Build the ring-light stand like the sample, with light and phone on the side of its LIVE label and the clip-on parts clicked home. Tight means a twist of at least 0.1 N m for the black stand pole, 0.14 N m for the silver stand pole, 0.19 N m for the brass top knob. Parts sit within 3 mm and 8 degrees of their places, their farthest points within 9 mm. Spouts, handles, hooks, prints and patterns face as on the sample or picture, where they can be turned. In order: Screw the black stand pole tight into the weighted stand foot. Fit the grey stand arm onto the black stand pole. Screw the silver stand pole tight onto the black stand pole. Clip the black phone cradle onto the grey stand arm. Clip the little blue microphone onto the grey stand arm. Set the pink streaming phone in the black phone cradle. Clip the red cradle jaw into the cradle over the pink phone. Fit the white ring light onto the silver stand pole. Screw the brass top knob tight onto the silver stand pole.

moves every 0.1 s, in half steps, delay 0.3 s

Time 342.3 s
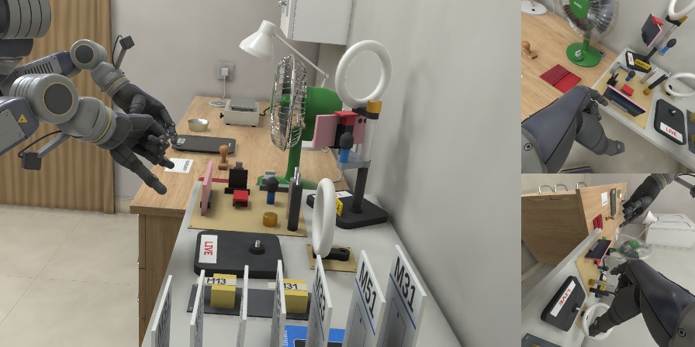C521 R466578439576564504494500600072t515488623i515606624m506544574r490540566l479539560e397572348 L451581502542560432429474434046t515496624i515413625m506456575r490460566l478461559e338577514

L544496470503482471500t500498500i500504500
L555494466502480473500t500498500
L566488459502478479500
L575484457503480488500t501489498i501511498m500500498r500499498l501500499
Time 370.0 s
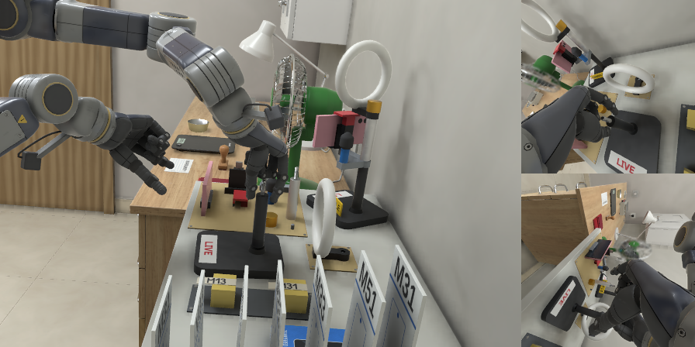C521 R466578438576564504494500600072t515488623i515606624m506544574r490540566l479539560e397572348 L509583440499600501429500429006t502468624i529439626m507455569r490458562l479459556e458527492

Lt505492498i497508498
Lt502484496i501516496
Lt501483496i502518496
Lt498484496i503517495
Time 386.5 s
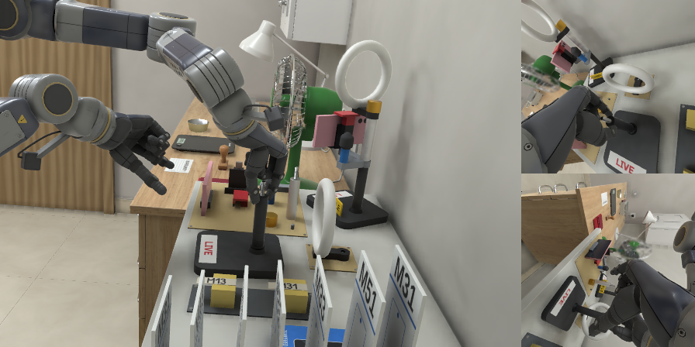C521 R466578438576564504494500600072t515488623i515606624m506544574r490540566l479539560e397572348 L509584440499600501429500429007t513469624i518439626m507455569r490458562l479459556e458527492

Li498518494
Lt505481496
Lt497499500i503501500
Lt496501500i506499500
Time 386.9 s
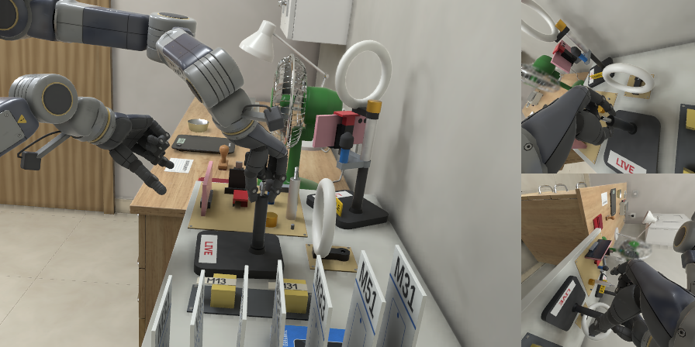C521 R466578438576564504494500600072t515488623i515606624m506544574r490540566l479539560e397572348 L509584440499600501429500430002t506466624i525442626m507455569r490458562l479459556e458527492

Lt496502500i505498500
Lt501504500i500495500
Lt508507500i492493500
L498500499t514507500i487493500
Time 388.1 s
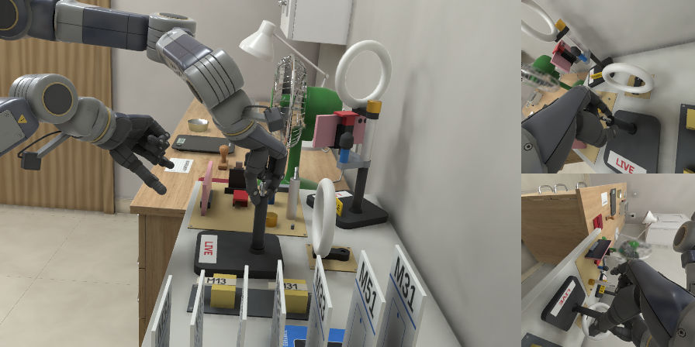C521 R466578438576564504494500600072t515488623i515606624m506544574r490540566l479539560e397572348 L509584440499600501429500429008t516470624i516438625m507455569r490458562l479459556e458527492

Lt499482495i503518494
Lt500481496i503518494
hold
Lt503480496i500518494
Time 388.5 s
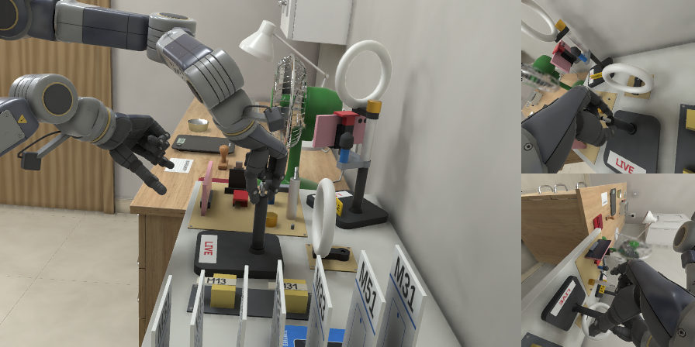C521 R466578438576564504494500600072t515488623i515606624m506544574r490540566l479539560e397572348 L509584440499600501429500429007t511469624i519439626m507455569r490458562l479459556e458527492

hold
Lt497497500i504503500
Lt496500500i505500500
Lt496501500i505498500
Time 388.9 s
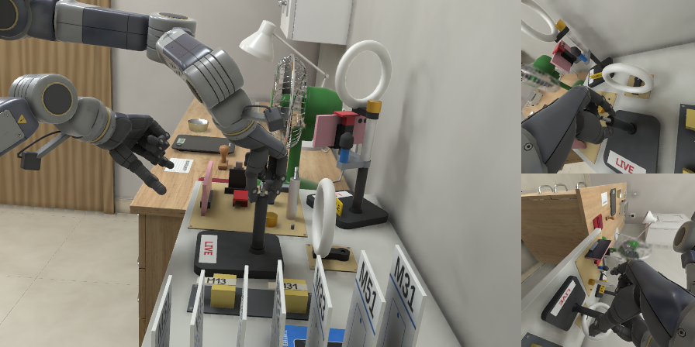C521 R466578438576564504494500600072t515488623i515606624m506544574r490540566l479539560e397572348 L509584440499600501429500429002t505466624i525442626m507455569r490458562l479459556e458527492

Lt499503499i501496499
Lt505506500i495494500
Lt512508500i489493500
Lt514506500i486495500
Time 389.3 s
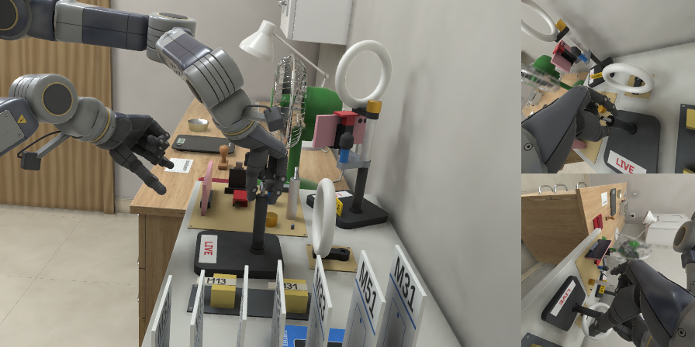C521 R466578438576564504494500600072t515488623i515606624m506544574r490540566l479539560e397572348 L509584440499600501429500429002t501466624i531441626m507455569r490458562l479459556e458527492

Lt510501499i490500499
Lt505492498i496508498
Lt502484497i501516497
Lt501482496i502518496
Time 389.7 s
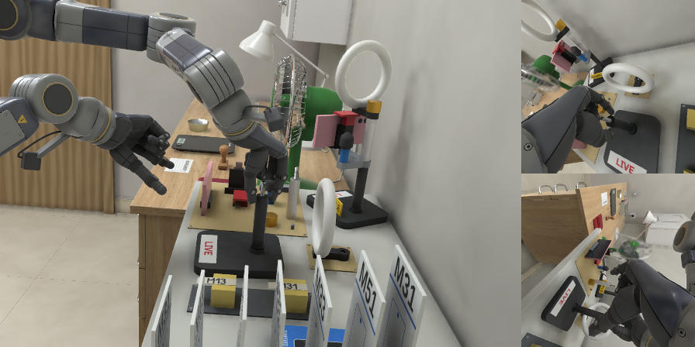C521 R466578438576564504494500600072t515488623i515606624m506544574r490540566l479539560e397572348 L509584440499600501429500429013t514473624i518434626m507455569r490458562l479459556e458527492

Lt497484496i503517495
hold
Lt497483495i504517494
Lt498482495i504517494
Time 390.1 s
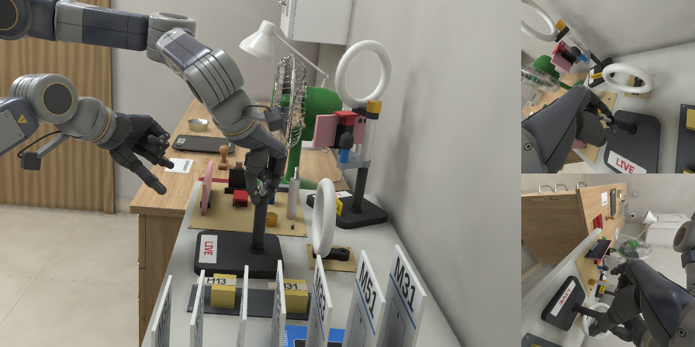C521 R466578438576564504494500600072t515488623i515606624m506544574r490540566l479539560e397572348 L509584440499600501429500429008t516469624i515438626m507455569r490458562l479459556e458527492

Lt499481495i504518494
Lt500481496
Lt502480496i501518494
Li499518494
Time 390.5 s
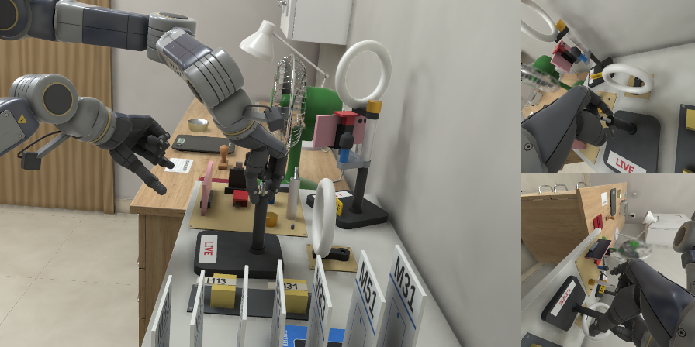C521 R466578438576564504494500600072t515488623i515606624m506544574r490540566l479539560e397572348 L509584440499600501429500429007t511469624i519439626m507455569r490458562l479459556e458527492

hold
Lt497500500i503500500
Lt495502500i504498500
Lt497503500i503496500
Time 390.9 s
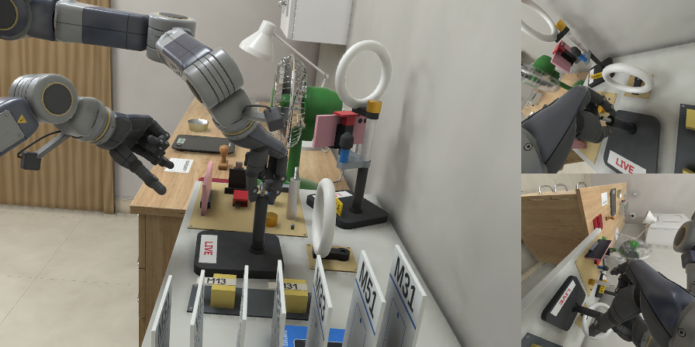C521 R466578438576564504494500600072t515488623i515606624m506544574r490540566l479539560e397572348 L509584440499600501429500429000t504464624i527443626m507455569r490458562l479459556e458527492

Lt503505500i498494500
Lt510508500i491493500
Lt514507500i486494500
Lt512503500i489498500
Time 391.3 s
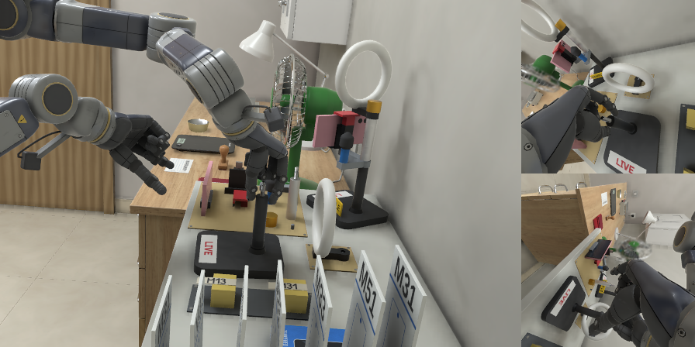C521 R466578438576564504494500600072t515488623i515606624m506544574r490540566l479539560e397572348 L509584440499600501429500429003t500467624i530441626m507455569r490458562l479459556e458527492

Lt507496499i494505499
Lt503487497i500513497
Lt501482495i502518495
Lt498484496i503517495
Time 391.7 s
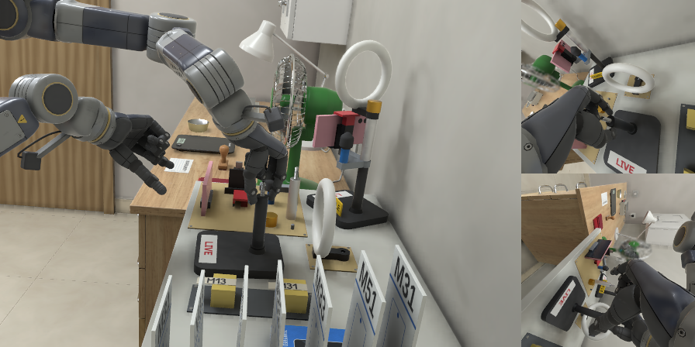C521 R466578438576564504494500600072t515488623i515606624m506544574r490540566l479539560e397572348 L509584440499600501429500429013t515473624i516434626m507455569r490458562l479459556e458527492

Lt497484496
hold
Lt498483495i503517494
Lt499482495i504518494
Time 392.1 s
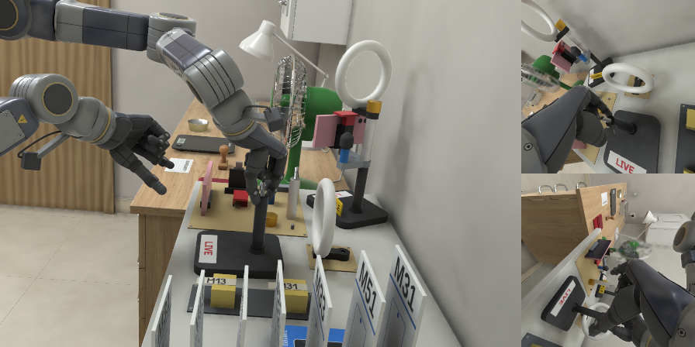C521 R466578438576564504494500600072t515488623i515606624m506544574r490540566l479539560e397572348 L509584440499600501429500429008t515470624i516438626m507455569r490458562l479459556e458527492

Lt499481495
Lt500480496i502518494
Li499518494
Lt504481496i498518494
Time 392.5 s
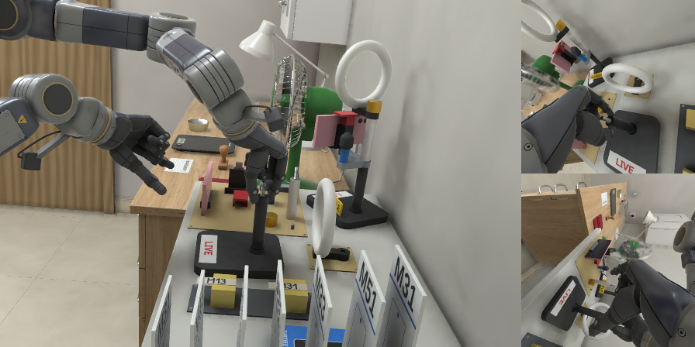C521 R466578438576564504494500600072t515488623i515606624m506544574r490540566l479539560e397572348 L509584440499600501429500429005t509468624i522440626m507455569r490458562l479459556e458527492

Lt497498500i503502500
Lt496501500i505499500
Lt496502500i504497500
Lt500504500i500495500
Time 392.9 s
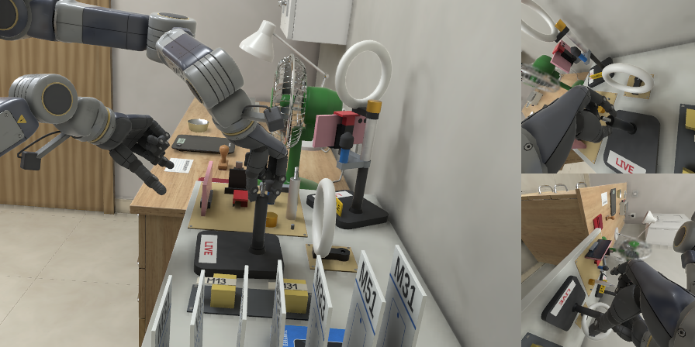C521 R466578438576564504494500600072t515488623i515606624m506544574r490540566l479539560e397572348 L509584440499600501429500429000t503465624i527443626m507455569r490458562l479459556e458527492

L497500501t507507500i494493500
Lt513507500i488493500
Lt514505500i487496500
Lt509499499i491502499
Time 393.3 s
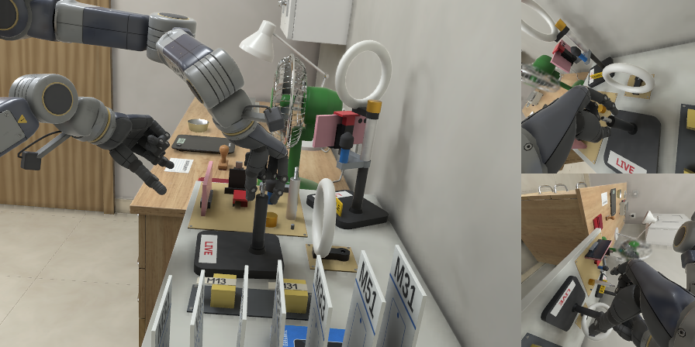C521 R466578438576564504494500600072t515488623i515606624m506544574r490540566l479539560e397572348 L509584440499600501429500429007t503469624i528438626m507455569r490458562l479459556e458527492

Lt504491498i497510498
Lt502484496i502517496
Lt498483496i503518495
hold
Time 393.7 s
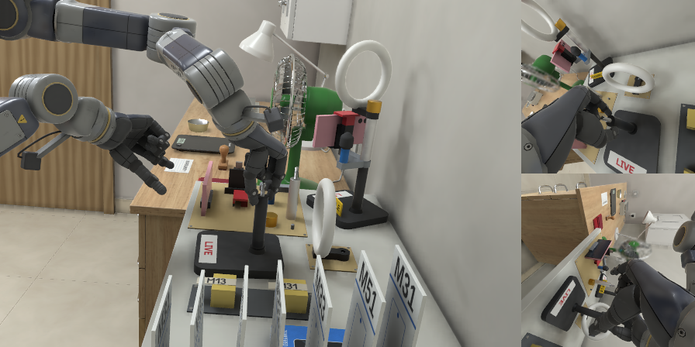C521 R466578438576564504494500600072t515488623i515606624m506544574r490540566l479539560e397572348 L509584440499600501429500429010t516471624i515437625m507455569r490458562l479459556e458527492

Lt497484495i503517494
Lt498483495i504517494
Lt498482495
Lt499481496i503518494
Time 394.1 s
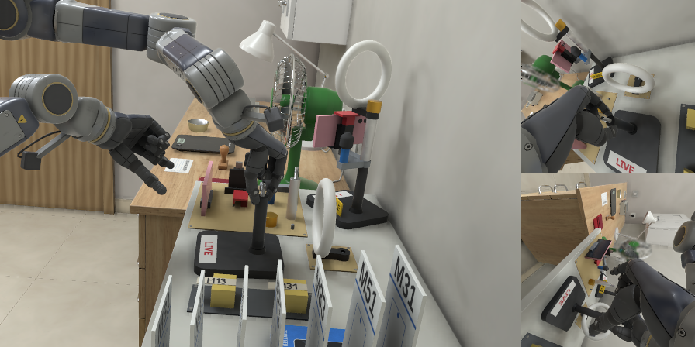C521 R466578438576564504494500600072t515488623i515606624m506544574r490540566l479539560e397572348 L509584440499600501429500429007t514469624i516438626m507455569r490458562l479459556e458527492

Lt501481496i502518494
Lt502480496i501518494
Li498518494
Lt497498500i502503500
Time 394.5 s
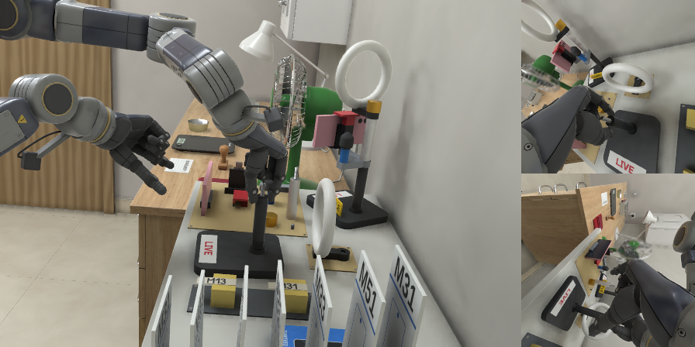C521 R466578438576564504494500600072t515488623i515606624m506544574r490540566l479539560e397572348 L509584440499600501429500429004t508467624i523440626m507455569r490458562l479459556e458527492

Lt497501500i503500500
Lt496502500i505499499
Lt498503500i502497500
Lt504506500i497494500
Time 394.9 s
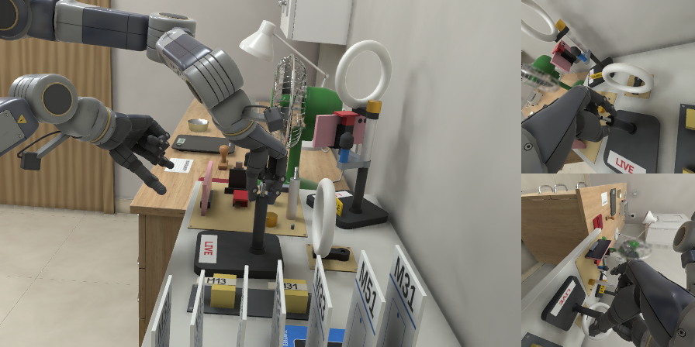C521 R466578438576564504494500600072t515488623i515606624m506544574r490540566l479539560e397572348 L509584440499600501429500429002t502465624i528442626m507455569r490458562l479459556e458527492

Lt511507500i490493500
Lt514506500i486494500
Lt511502500i489499500
Lt506494498i495507498
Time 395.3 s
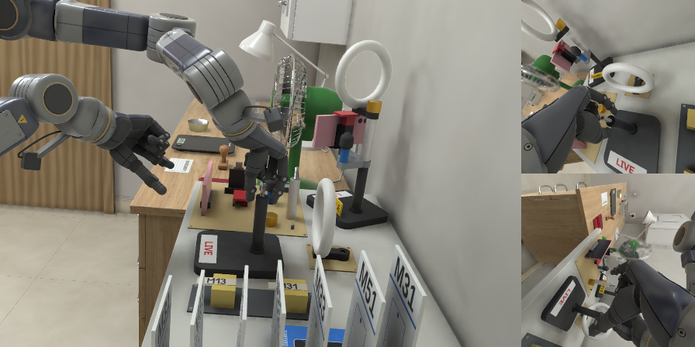C521 R466578438576564504494500600072t515488623i515606624m506544574r490540566l479539560e397572348 L509584440499600501429500429010t506471624i526437626m507455569r490458562l479459556e458527492

Lt503486497i501515497
Lt502482495i503518495
Lt498484496
Li503517494
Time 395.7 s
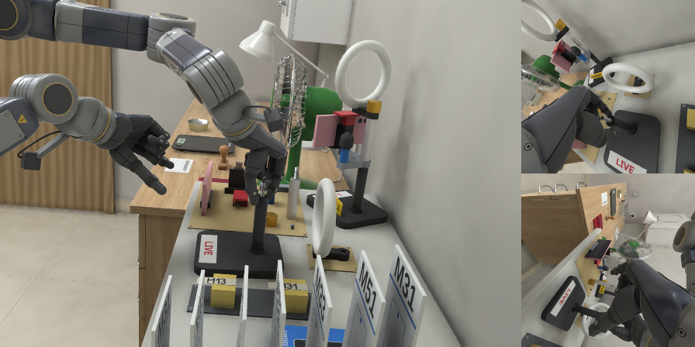C521 R466578438576564504494500600072t515488623i515606624m506544574r490540566l479539560e397572348 L509584440499600501429500429009t516470624i515438625m507455569r490458562l479459556e458527492

Lt497483495
Li504517494
Lt499482495
Lt500481496i503518494
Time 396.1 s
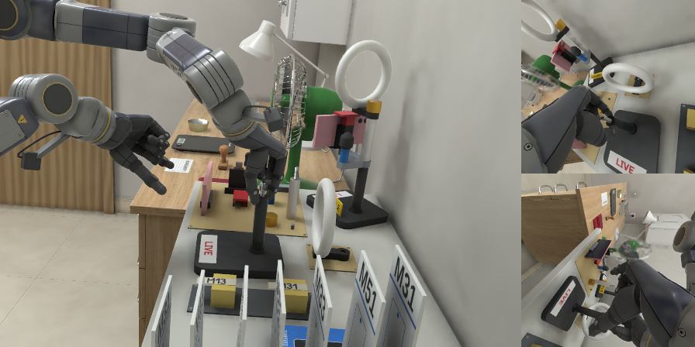C521 R466578438576564504494500600072t515488623i515606624m506544574r490540566l479539560e397572348 L509584440499600501429500429007t513469624i517438626m507455569r490458562l479459556e458527492

Lt502481496
Lt503481496i499518494
Lt505482496i497518494
Lt497499500i503502500
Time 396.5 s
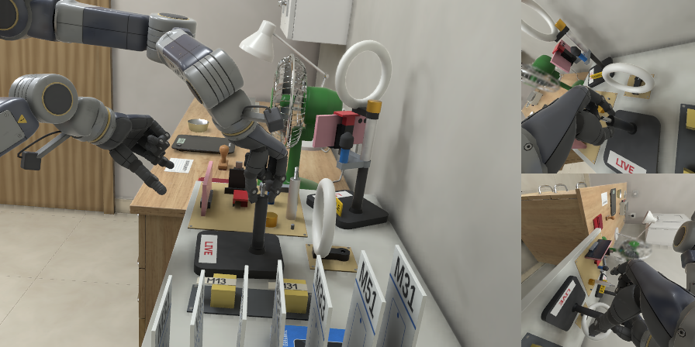C521 R466578438576564504494500600072t515488623i515606624m506544574r490540566l479539560e397572348 L509584440499600501429500429003t507466624i525441626m507455569r490458562l479459556e458527492

Lt495501500i504498500
Lt495502500i502497500
Lt500504500i498495500
Lt508507500i492493500
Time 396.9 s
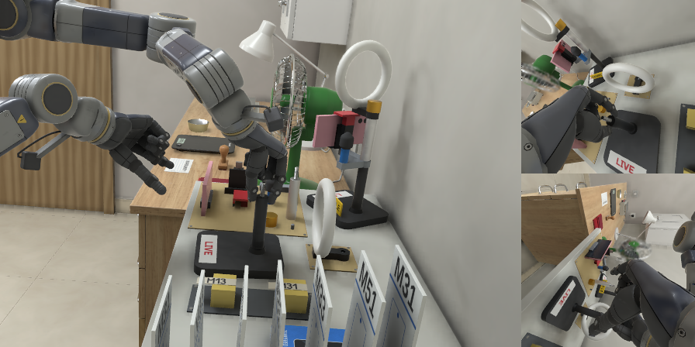C521 R466578438576564504494500600072t515488623i515606624m506544574r490540566l479539560e397572348 L509584440499600501429500429002t503466624i530443626m507455569r490458562l479459556e458527492

Lt514507500i487493500
Lt514505500i488495500
Lt508498499i493503499
Lt504489497i499512497
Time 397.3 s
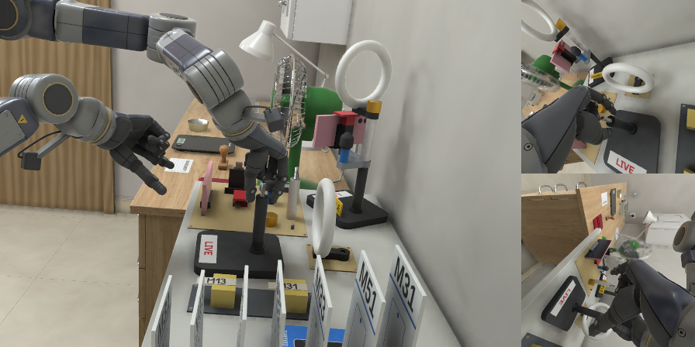C521 R466578438576564504494500600072t515488623i515606624m506544574r490540566l479539560e397572348 L509584440499600501429500429011t509472624i522435626m507455569r490458562l479459556e458527492

Lt501482496i502518496
Lt497484496i502517495
Lt497484496i503517495
Lt497484495
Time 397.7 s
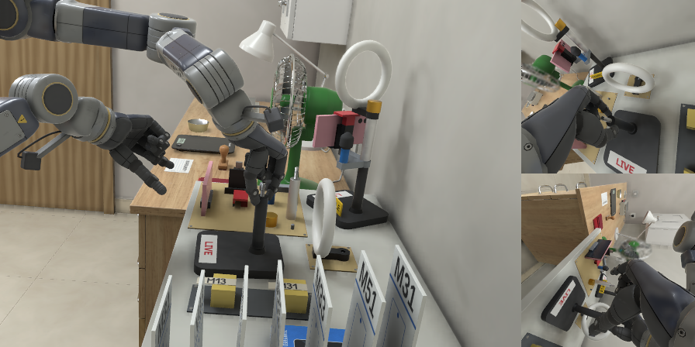C521 R466578438576564504494500600072t515488623i515606624m506544574r490540566l479539560e397572348 L509584440499600501429500429008t517470624i516438625m507455569r490458562l479459556e458527492

L497500501t497483495i504517494
Lt497482495i504518494
Lt497481495
Lt497480496i502519494
hold
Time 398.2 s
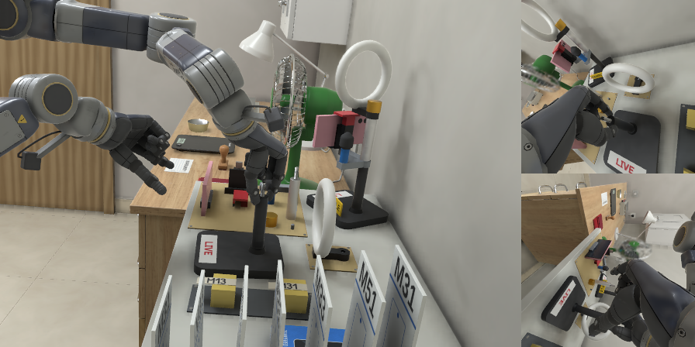C521 R466578438576564504494500600072t515488623i515606624m506544574r490540566l479539560e397572348 L509584440499600501429500429007t514469624i519438626m507455569r490458562l479459556e458527492

Lt499480496i499519494
Lt501485497i498515495
Lt496490498i500509497
Lt490497498i503502499
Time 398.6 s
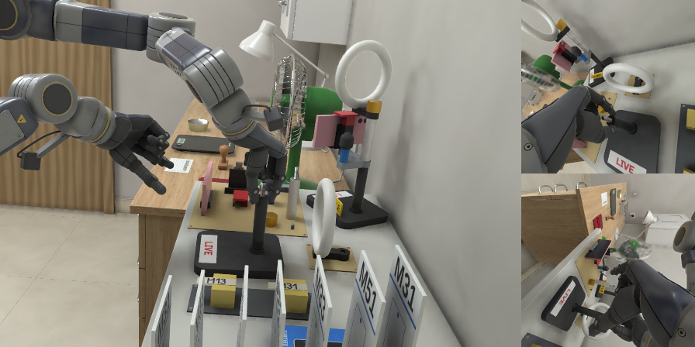C521 R466578438576564504494500600072t515488623i515606624m506544574r490540566l479539560e397572348 L508584440499600501429500429005t512468626i525440626m507455569r490458562l479459556e458527492

Lt488499498i504499499
Lt493502498i501496500
Lt503506499i495493500
Lt511507500i490492500
